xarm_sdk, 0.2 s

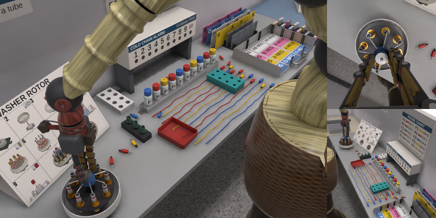R 607 339 162, 0 0 -100, 27 -96 0, 36. Base. Camera 189 764 871, 29 -70 -65, -93 -38 0
arm.set_servo_cartesian([606.5, 339.1, 161.8, 180.0, 0.1, 15.6])
arm.set_gripper_position(232)
base.move(0.0, 0.0, 0.0)

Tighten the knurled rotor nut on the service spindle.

arm.set_servo_cartesian([607.2, 339.0, 161.3, 179.9, 0.1, 18.5])
base.move(0.0, 0.1, 0.0)
